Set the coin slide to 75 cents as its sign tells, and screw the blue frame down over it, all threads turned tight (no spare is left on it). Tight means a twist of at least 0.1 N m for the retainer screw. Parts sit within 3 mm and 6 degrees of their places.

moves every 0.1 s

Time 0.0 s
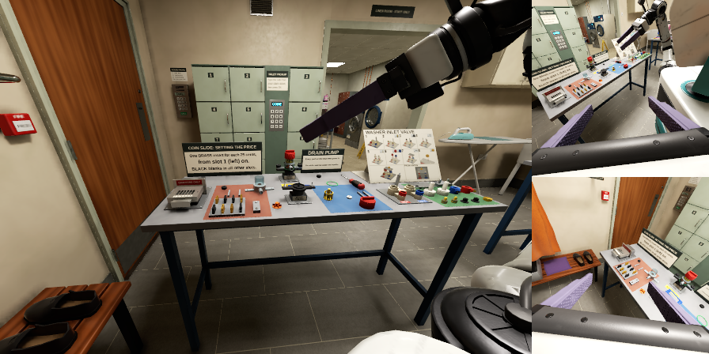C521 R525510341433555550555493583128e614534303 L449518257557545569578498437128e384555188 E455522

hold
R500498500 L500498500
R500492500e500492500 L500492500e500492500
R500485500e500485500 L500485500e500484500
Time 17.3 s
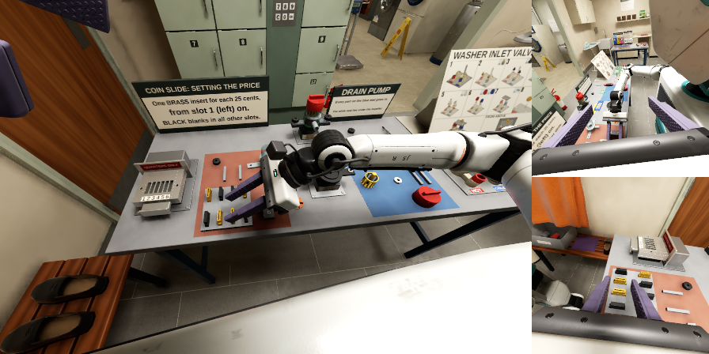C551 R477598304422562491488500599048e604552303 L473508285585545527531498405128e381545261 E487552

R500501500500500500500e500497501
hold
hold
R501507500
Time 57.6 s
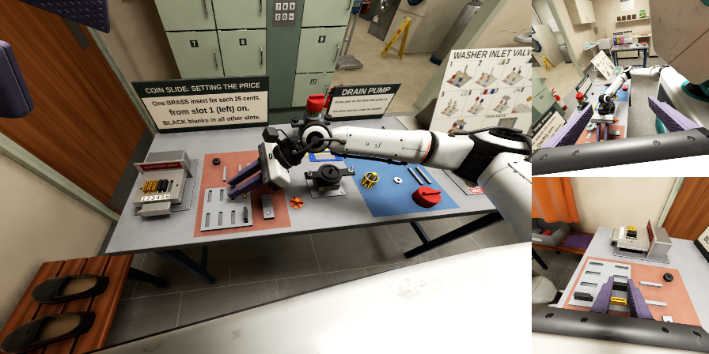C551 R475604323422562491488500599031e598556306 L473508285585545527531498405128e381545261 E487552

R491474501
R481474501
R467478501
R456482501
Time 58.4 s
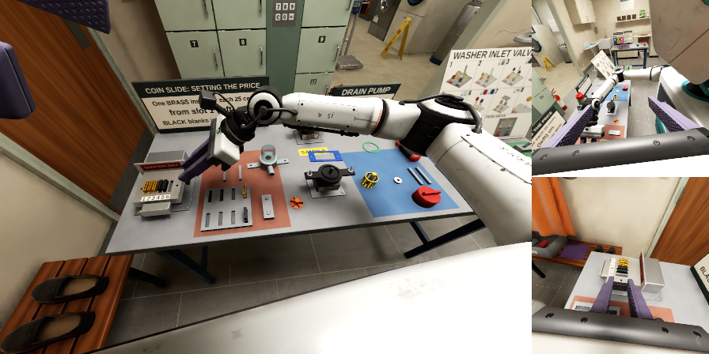C551 R445587324423563490488501599031e571548317 L473509285585545527531498405128e381545261 E487552

R462499498
R474505499
R488510500
R497512501
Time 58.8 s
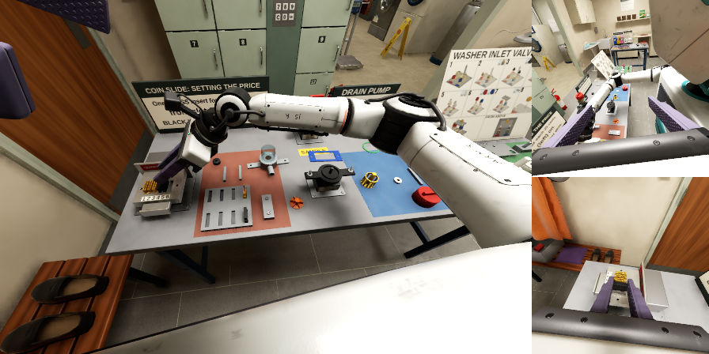C551 R433589323422562490488500599031e559549318 L473509285585545527531498405128e381545261 E487552

R500508501
R500503500
hold
hold
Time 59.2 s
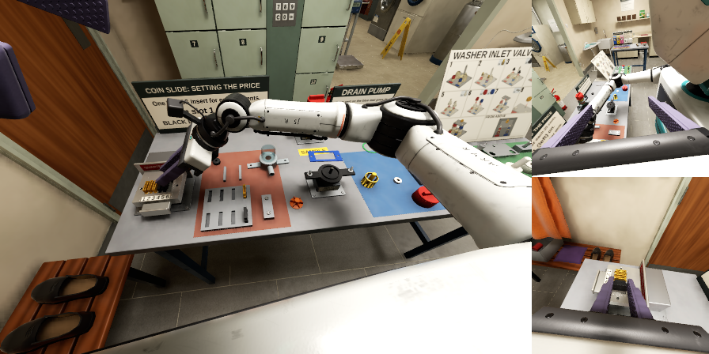C551 R433591323422562491488500599031e559550318 L473509285585545527531498405128e381545261 E487552

R500504500
R500507500500500499500
R500509500
R501508501
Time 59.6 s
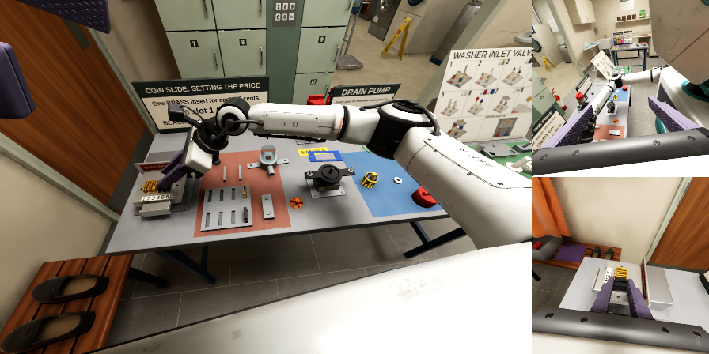C551 R433594323423563491488500599031e559551318 L473509285585545527531498405128e381545261 E487552

R501508501
R500507500
R500506500
R501505500
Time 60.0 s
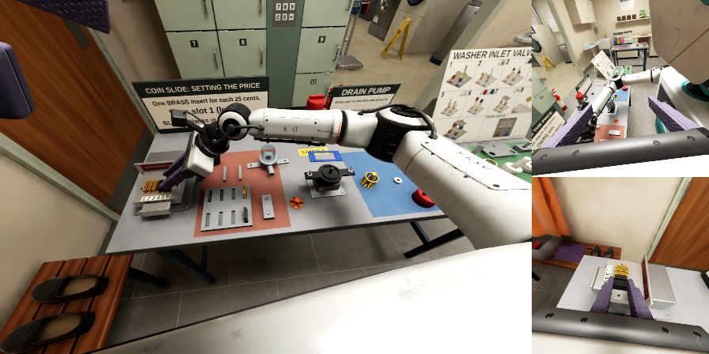C551 R433596323423563491488500599031e559552317 L473509285585545527531498405128e381545261 E487552

hold
hold
R501506500
R501511500
R501509500
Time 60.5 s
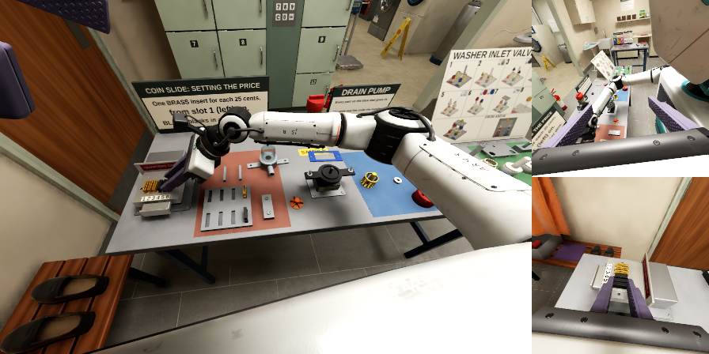C551 R433598323422562491488500599031e559554317 L473509285585545527531498405128e381545261 E487552

hold
hold
R501500500
R501497500500500499517
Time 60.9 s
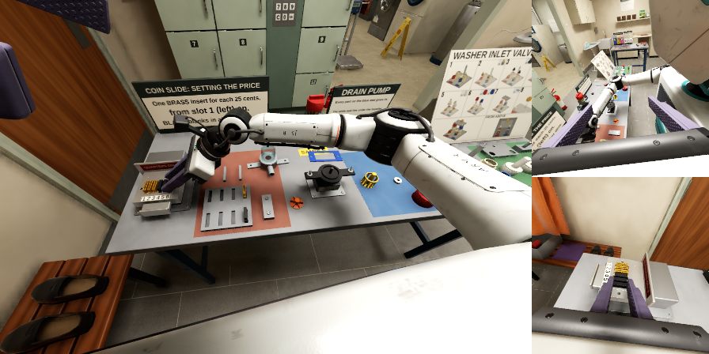C551 R433599323423563491488500599031e559554317 L473509285585545527531498405128e381545261 E487552

hold
R501497500
hold
R500497500
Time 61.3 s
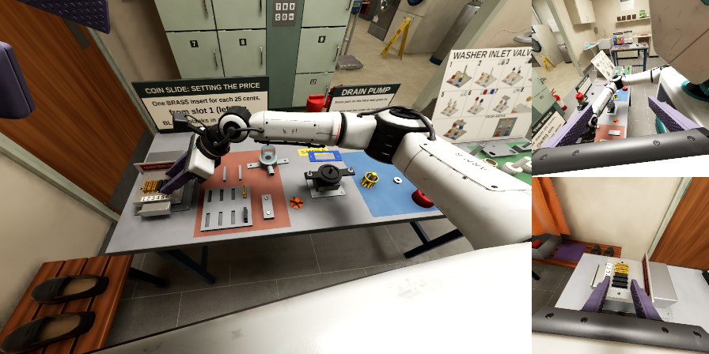C551 R433598323423563491488500599048e559553317 L473509285585545527531498405128e381545261 E487552

R502489500
R507480501
R518481503
R528486503500500500521
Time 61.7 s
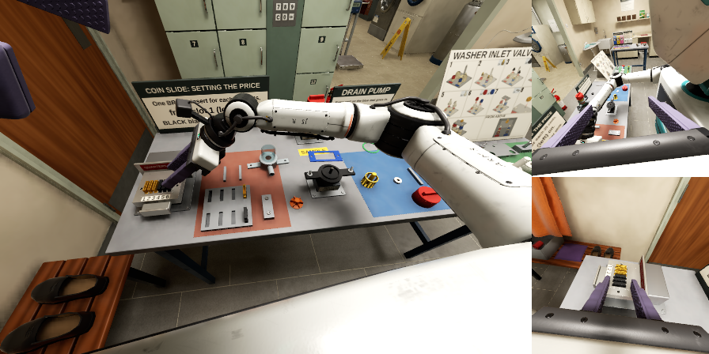C551 R438591324423563491489500599048e563550318 L473509285585545527531498405128e381545261 E487552

R527485504
R522482505500500499500
R529484508500500498500
R542489512500500498500e536491494
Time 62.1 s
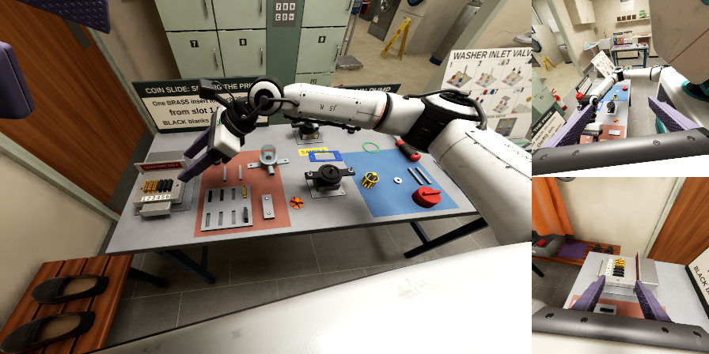C551 R451584327424564492489500599069e574547317 L473509285585545527531497405128e381545261 E487552

R550490515500501498500
R551491516500501497500
R550492515
R550493515500501498500
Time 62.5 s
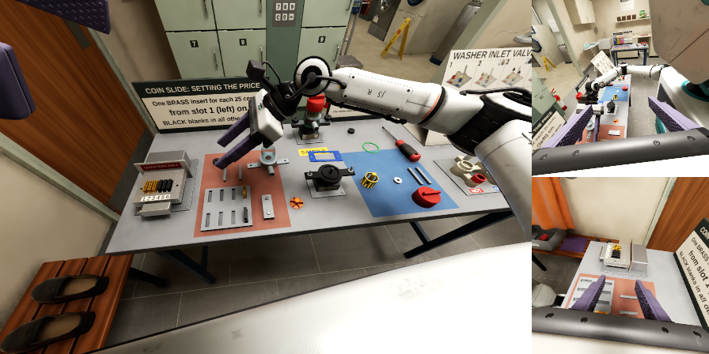C551 R474580334426566493491500600069e591544312 L473509285585545527531498405128e381545261 E487552

R551495515500501497500
R550496516500501497500
R545498514500500497500
R541499513500500497500
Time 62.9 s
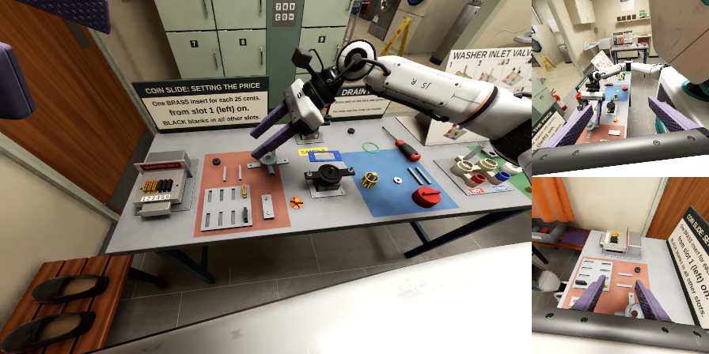C551 R494579340428569494492500600069e604543305 L473509285585545527531497405128e381545261 E487552

R537500512500501498500
R535501511500501498500
R540502512500501498500e516495487
R547503514500501498500e517496485
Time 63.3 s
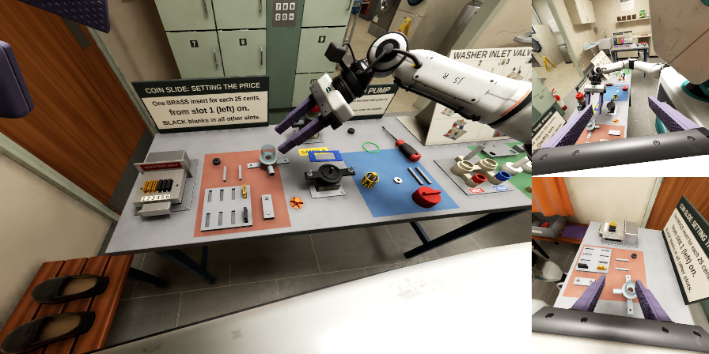C551 R511579346430571496494500600069e612542299 L473508285585545527531498405128e381545261 E487552

R550504516500501497500e516496485
R551506516500501497500
R551507516500501497500
R551509515500501497500
